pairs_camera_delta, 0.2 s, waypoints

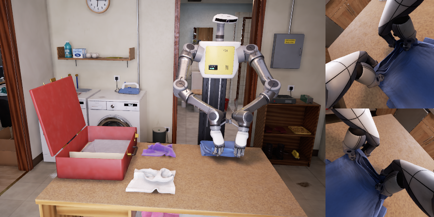R 342 273 1599, -5 80 59, 18 59 -79, 0, tips 18 49 132, 27 62 137, 9 61 137, -11 52 132. L 466 279 1591, 9 80 59, 34 -58 74, 0, tips 19 -50 131, 25 -65 137, 5 -61 137, -11 -54 131. Base. Camera 729, 1 -96 -27

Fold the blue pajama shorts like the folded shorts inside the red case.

R: position x=-3 y=+7 z=+0 rotation rx=-3.0 ry=-1.0 rz=+1.5 thumb thumb_x=+4 thumb_y=+35 thumb_z=-21 index index_x=-7 index_y=-29 index_z=-14 middle middle_x=-3 middle_y=-17 middle_z=-9 ring ring_x=+0 ring_y=-1 ring_z=+0 | L: position x=+2 y=+6 z=-1 rotation rx=-3.3 ry=+0.7 rz=-1.0 thumb thumb_x=+4 thumb_y=-31 thumb_z=-19 index index_x=-5 index_y=+30 index_z=-14 middle middle_x=+0 middle_y=+15 middle_z=-8 ring ring_x=+0 ring_y=+0 ring_z=+0 | base forward=+0 left=+0 turn_left=+0.0
